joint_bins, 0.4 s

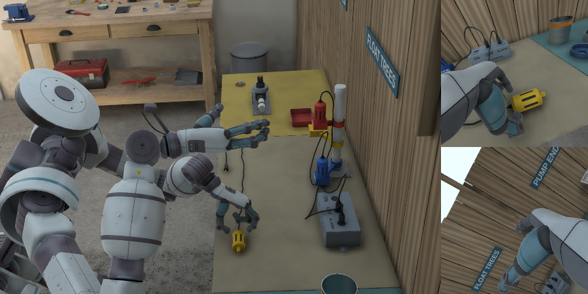R joints 103 62 -20 132 47 -74 139, 668 -255 581, 70 72 3, 72 -69 -6, 119, tips 21 -14 152, 30 130 154, 6 130 155. L joints 72 22 -40 127 26 -96 58, 654 -44 35, 2 -31 -95, -100 8 -5, 33, tips 23 -21 138, 24 -96 140, 9 -54 93. Torso joints 299. Base. Camera 598 -1403 1211, 1 85 -53, 100 -6 -7

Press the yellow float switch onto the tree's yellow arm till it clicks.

128 128 128 128 128 128 128 255 128 128 128 128 128 128 128 128 128 123 126 123 125 120 134 128 72 128 128 128 128 128 128 128 128 128 128 128 128 128
